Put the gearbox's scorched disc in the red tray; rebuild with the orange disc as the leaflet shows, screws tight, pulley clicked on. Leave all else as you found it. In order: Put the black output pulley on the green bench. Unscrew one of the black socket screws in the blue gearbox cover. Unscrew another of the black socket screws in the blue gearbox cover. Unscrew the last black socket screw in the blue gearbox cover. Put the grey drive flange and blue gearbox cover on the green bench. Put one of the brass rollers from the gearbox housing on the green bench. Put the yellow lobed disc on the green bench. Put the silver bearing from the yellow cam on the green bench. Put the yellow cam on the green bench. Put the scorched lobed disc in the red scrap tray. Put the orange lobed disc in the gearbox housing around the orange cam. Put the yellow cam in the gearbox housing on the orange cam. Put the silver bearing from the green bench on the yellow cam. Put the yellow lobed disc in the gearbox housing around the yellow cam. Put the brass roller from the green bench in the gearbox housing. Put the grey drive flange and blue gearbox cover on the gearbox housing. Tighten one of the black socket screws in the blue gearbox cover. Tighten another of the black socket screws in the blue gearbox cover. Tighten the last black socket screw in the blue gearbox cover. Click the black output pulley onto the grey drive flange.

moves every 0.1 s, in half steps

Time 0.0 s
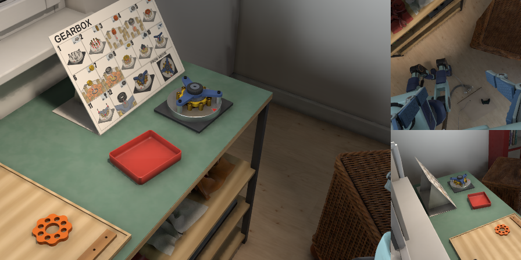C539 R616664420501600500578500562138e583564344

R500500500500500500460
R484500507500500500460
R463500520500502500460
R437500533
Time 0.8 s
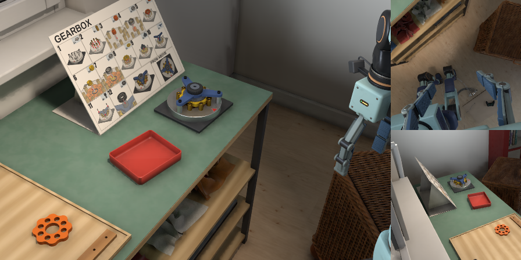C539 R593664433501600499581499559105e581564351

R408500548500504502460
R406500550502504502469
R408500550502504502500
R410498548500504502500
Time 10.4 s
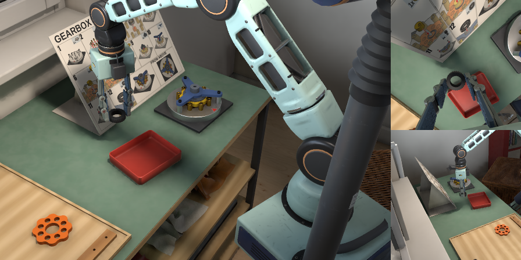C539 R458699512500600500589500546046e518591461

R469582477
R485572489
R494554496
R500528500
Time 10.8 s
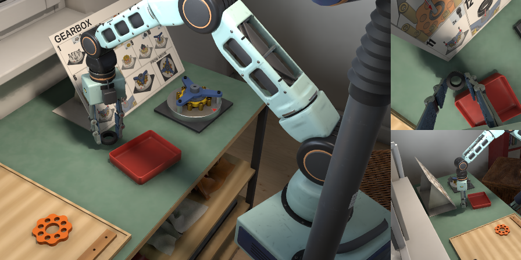C539 R452715507500600500589500546046e512598462

hold
hold
hold
R500510500
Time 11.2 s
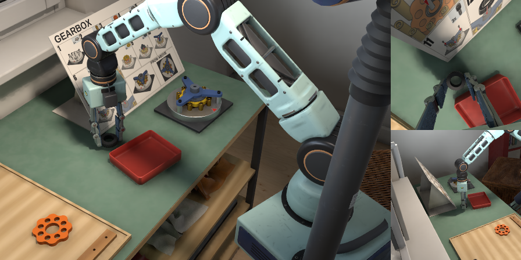C539 R452717507499600500589501546046e512599463

R500518500
R500516500
R500510500500500500514
R500504500500500500512
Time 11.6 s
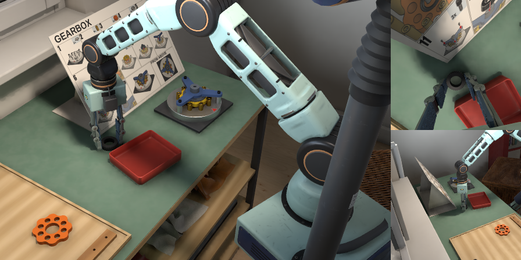C539 R452720507500600500589500546049e511600463

hold
hold
hold
hold
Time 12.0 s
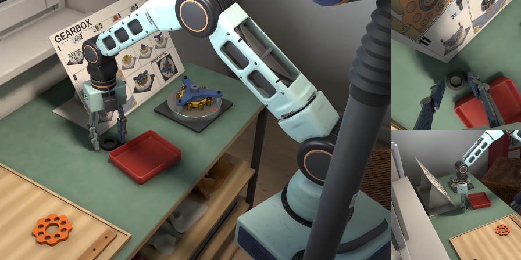C539 R452720507500600500589500546059e511600463

R500486500
R500470500500504500460
R502454502500520500500
R506442504500540498500
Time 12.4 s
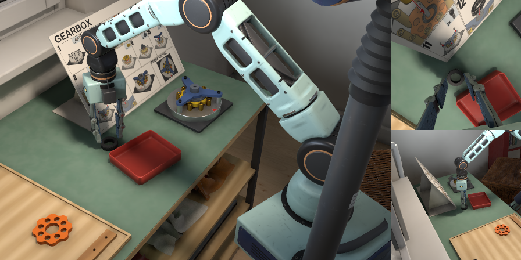C539 R452712507500600500593500536039e513598462

R516424509500558500500
R531414517500570500500
R555428530498576500500
R574454541498578498500
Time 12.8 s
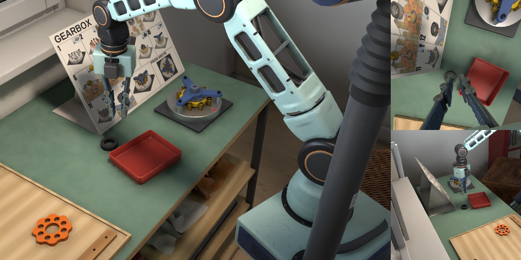C539 R461696512499600500599501484019e518589457

R586480548498576498500
R590494552500578498500
R592500552500576500500
R592500552500576500500
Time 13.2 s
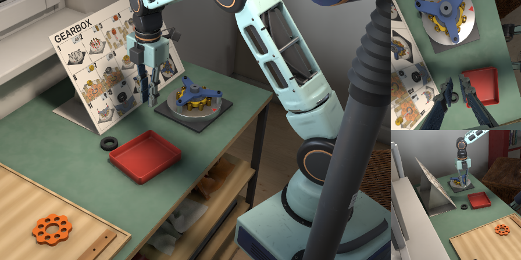C539 R479695522499600500577501437019e525584457

R592500552500576498500
R592500554500578498500
R590500550500576500500
R592500552500578500500
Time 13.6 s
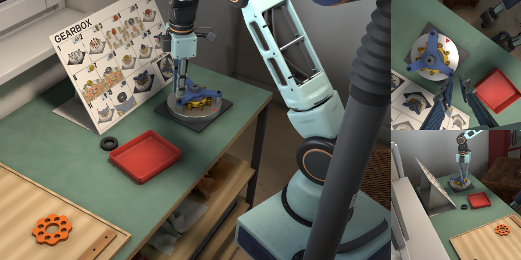C539 R502694534499600500522500402019e529583460

R590502552498576498500
R590502552498576498500
R590506550500576498500
R586514548502572500500
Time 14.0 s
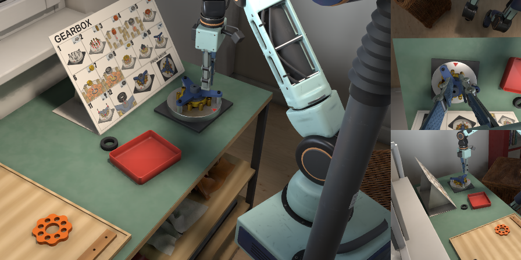C539 R522696546500600500464500407019e531585466

R560526535502560500500
R533534519500542498500
R512524507500522498500
hold
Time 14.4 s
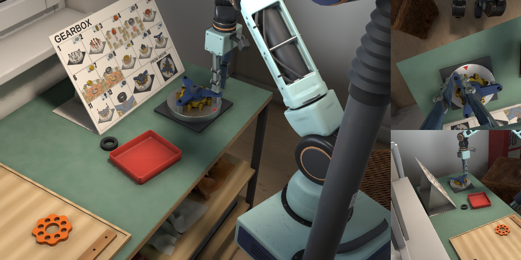C539 R529701549500600500440500420019e530589471

R500500498
hold
R500500500500500500500
R500500500
R500502500500500500496
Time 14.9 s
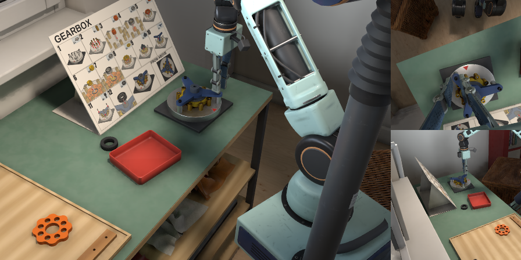C539 R529701549500600500440500420019e530589471

R498508500
R500510500
R500508500
R500506500
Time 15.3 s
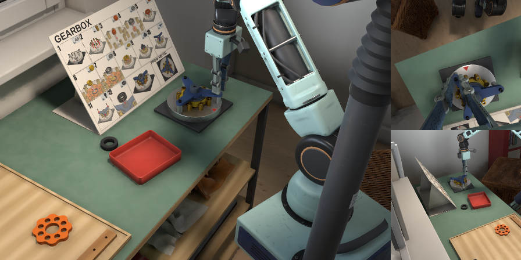C539 R528703549500600500440500420015e529590471

R500506500
R500506502
R500506502
R500504500
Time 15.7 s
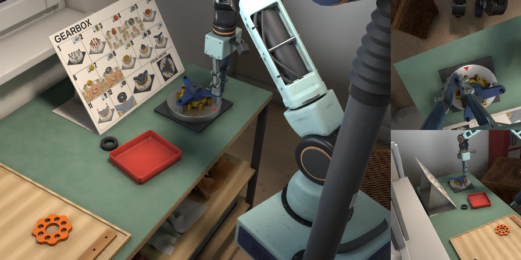C539 R528704549500600500440500420015e529591472

R500500500
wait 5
R500500498
hold
R500500498500500500485
R500500500
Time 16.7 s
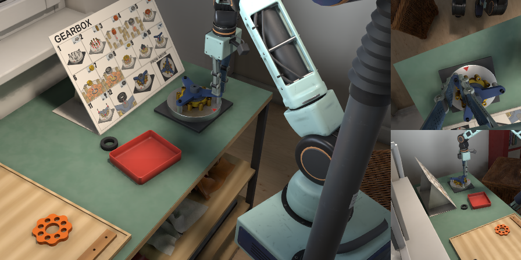C539 R528704549500600500440500420015e529590472

hold
hold
R500500500500492500500
R500500500500452500500
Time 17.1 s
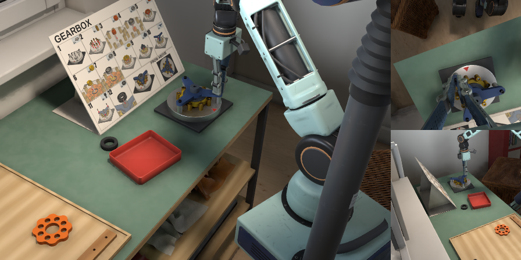C539 R528704549500600500442500418008e529590472

R500500500500410500500
R500500500500390500500
R500500500502388502500
R500500500502388502500
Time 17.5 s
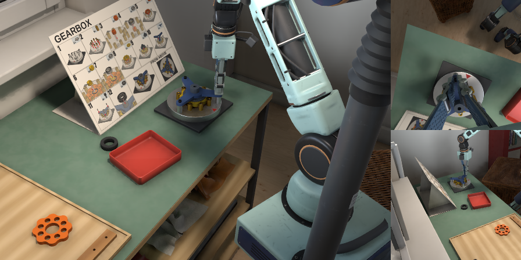C539 R528704549500600500514500401008e535588474

R500500502500386500500
R500500502500386500500
R500500502500388500500
R500500502500386500500
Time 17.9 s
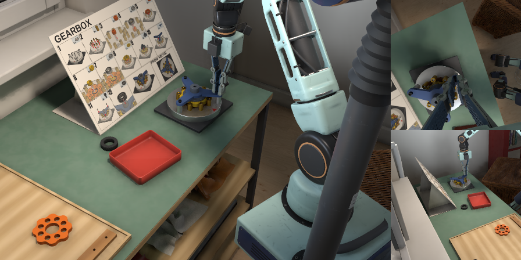C539 R528704549500600500584500446008e542586476

R500500502500386502500
R500500502500388502500
R500500502502386502500
R500500502502386500500
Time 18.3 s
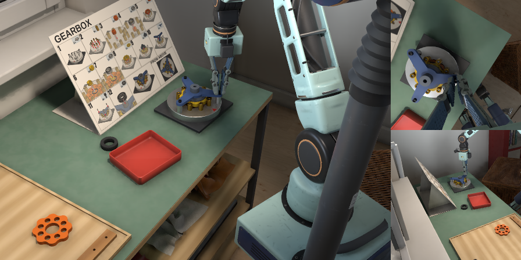C539 R529704549500600500595500530008e549585478

R498500502500388500500
R498500502500386500500
R498500502500388502500
R498500502500386502500
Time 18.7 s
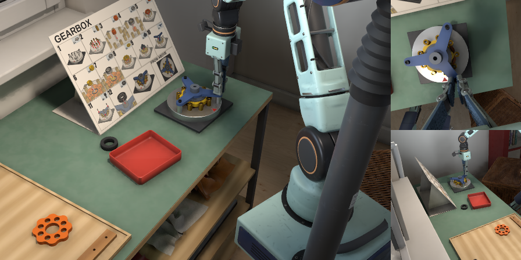C539 R529704549500600500540500592008e555585481

R498500500500386502500
R498500500502388502500
R498500500500386502500
R498500500500386500500
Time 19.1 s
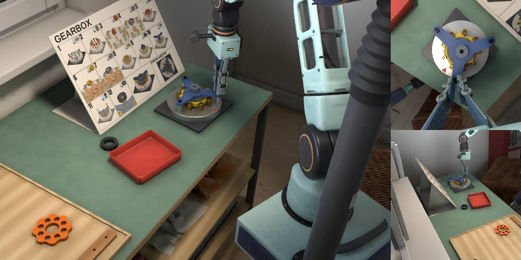C539 R529704549500600500457500590008e562586483

R498500498500386500500
R498500498500388502500
R500500498500396502500
R500500498500436500500
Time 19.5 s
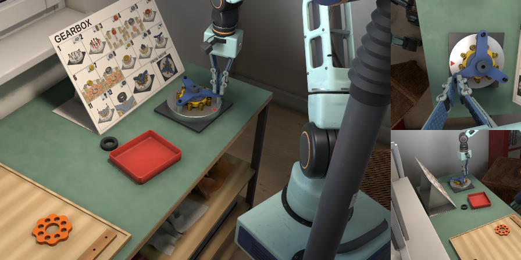C539 R528703549500600500404500528008e568587485

R500500498498476500500
hold
hold
R500500498500502500514
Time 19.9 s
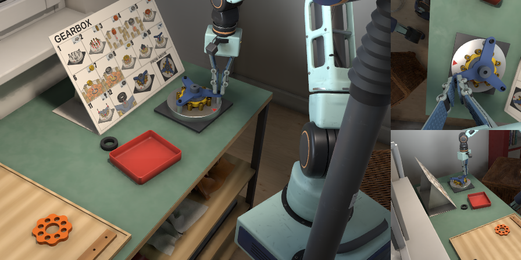C539 R528703549500600500402500517008e569587486

R500500498500502500507
hold
hold
R500500500500506500500
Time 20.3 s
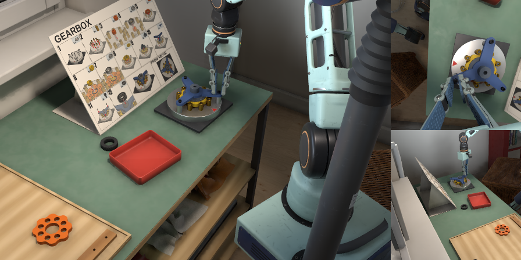C539 R528703549500600500402500518015e569587486

R500500500500544500500
R500500500500588500500
R500500500500610500500
R500500500500614500500
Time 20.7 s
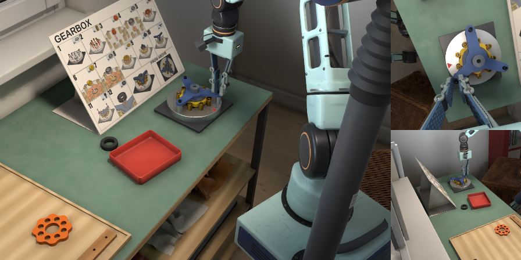C539 R528703549500600500419500559015e565586484

R500500502500614500500
R500500500500616500500
R500500500500614500500
R500500500500614500500
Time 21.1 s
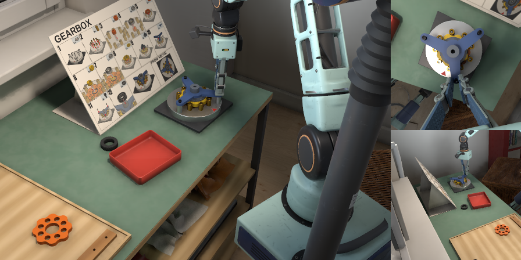C539 R528704549500600500504500600015e558585481

R500500500498614500500
R500500500498614500500
R500500502500614500500
R498500500500614500500
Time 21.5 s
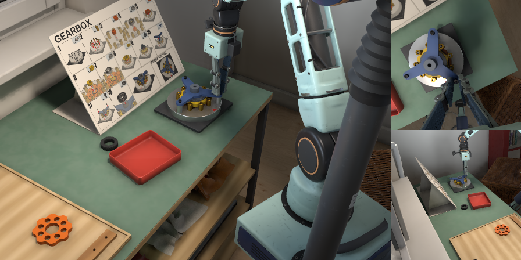C539 R529704549500600500579500562015e552585479

R498500500500616500500
R500502500498616500500
R500502500498614500500
R500500500500612500500
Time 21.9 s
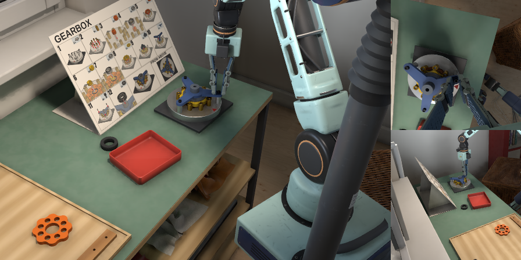C539 R528704549499600500599500490015e545585477

R500500500500614500500
R500500500498616500500
R500500500498614500500
R500500500500616498500
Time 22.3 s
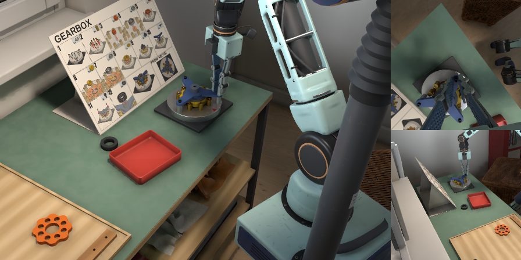C539 R528704549499600500547500412015e539587475

R500502500500616498500
R500500500500614500500
R500500500498612500500
R500500500498608500500
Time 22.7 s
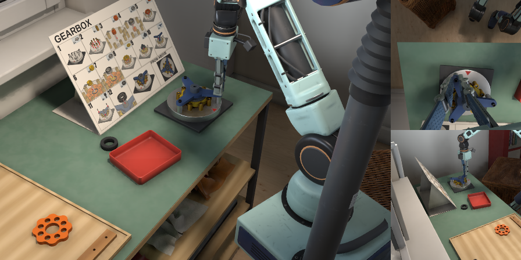C539 R529704549500600500462500407015e531589473

R498500500500570500500
R500500498500526500485
hold
R502502502500500500500
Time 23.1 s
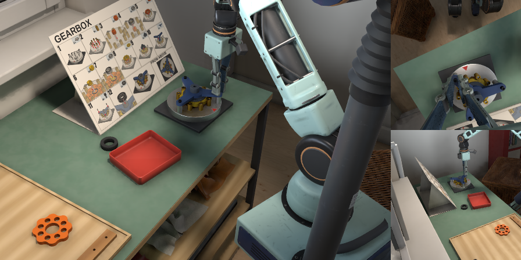C539 R528704549500600500435500424008e529590472

hold
R500502500500494500500
R500502500502456500500
R500500500502412500500
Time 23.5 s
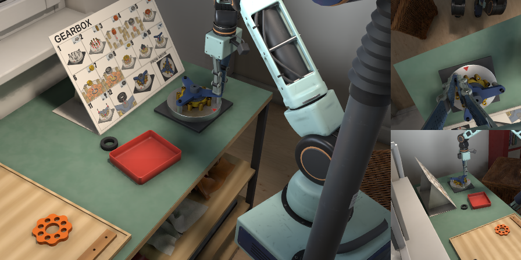C539 R528704549500600500446500416008e530590472

R500502500500390500500
R500502500500386500500
R500502500500384500500
R500502500500384500500
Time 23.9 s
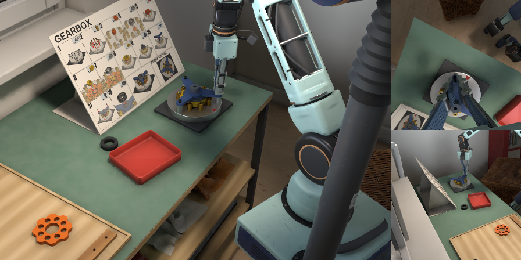C539 R528704549500600500528500404008e537587474

R500500502500384500500
R500500502500386502500
R500500502500386502500
R500502502502384502500
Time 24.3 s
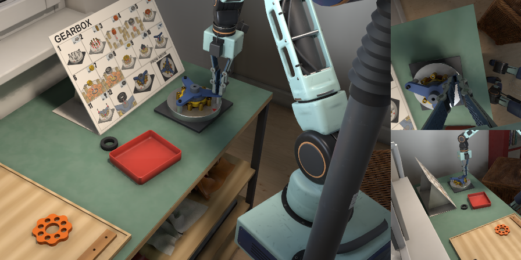C539 R528704549500600500591500459008e544586476

R500502502502384500500
R500502502500386500500
R500502502500386500500
R498502502500386502500
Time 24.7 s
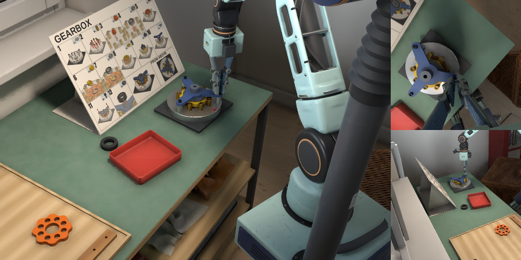C539 R529703549500600500589500545008e550585479

R498502502500386502500
R498502502500384500500
R498502502502386500500
R498502500500384502500
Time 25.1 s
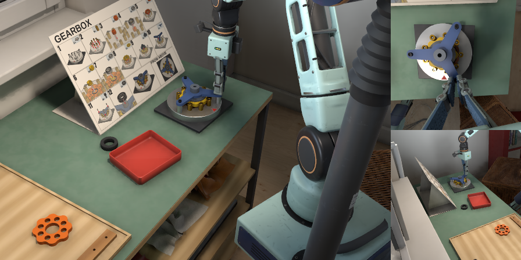C539 R529703549501600500524500597008e557585481

R498502500500384502500
R498502500500386500500
R498502500500386500500
R498502500500386502500
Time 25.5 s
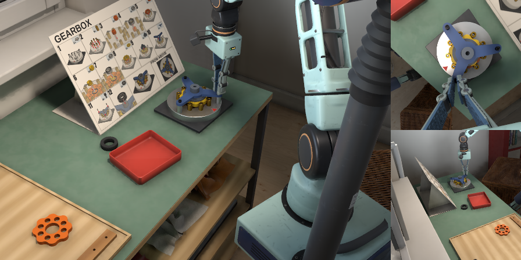C539 R529703549501600500441500580008e563586484

R498502498500386502500
R500502498500390500500
R500502498498430500500
R500502498498474500500
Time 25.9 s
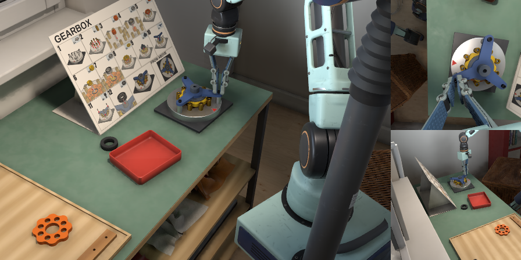C539 R528703549500600500402500520008e569587486

hold
hold
R500502498500502500515
R500502498500502500507
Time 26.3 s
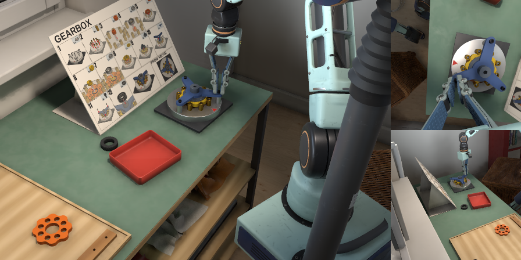C539 R528703549500600500402500518009e569587486

hold
hold
R500500500500522500500
R500500500500568500500
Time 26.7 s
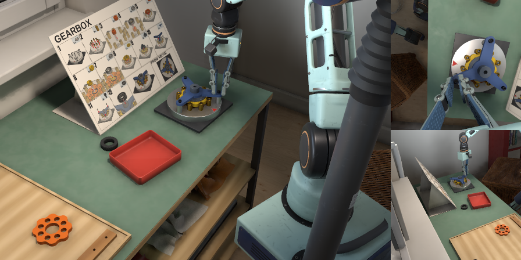C539 R528704549500600500403500525015e569587486

R500498502500602500500
R500498502500612500500
R500500500500614500500
R500500500500616500500
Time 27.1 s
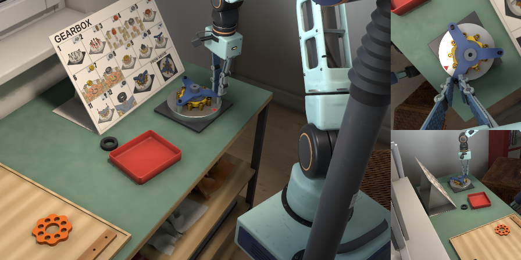C539 R528704549500600500451500587015e562586483

R500500500500616500500
R500500500500616500500
R500502500500614500500
R500500500500614500500
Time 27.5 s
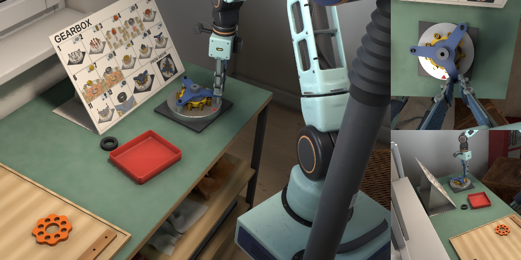C539 R528704549500600500536500593015e556585481

R500500500498614500500
R500500500498614500500
R500500500500614500500
R500500500500616500500
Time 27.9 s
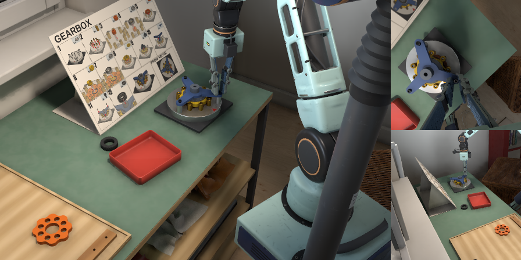C539 R529704549500600500595500533015e550585478

R500500500500614500500
R500502500500614500500
R498502500498614500500
R498500500498614500500
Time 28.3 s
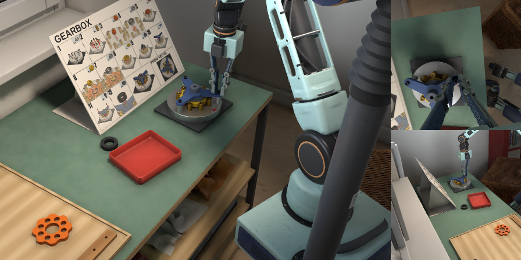C539 R528704549500600500585500448015e543586476

R500500500500614500500
R500500500500614500500
R500500500498614500500
R500500500498614500500
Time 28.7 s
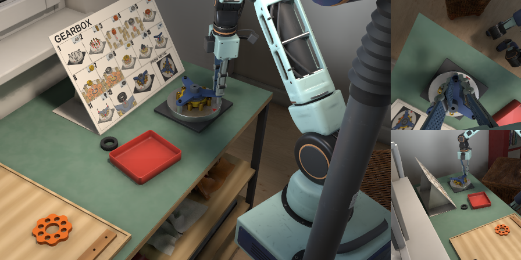C539 R528704549499600500526500404015e536587474

R500500500500614498500
R500502500500614498500
R500502500500594500500
R500500500500548500500
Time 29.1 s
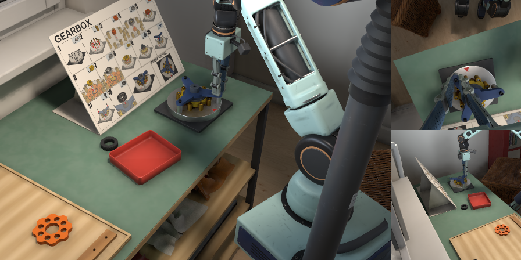C539 R528704549500600500439500421015e529590472

R500500500500512500485
hold
hold
hold
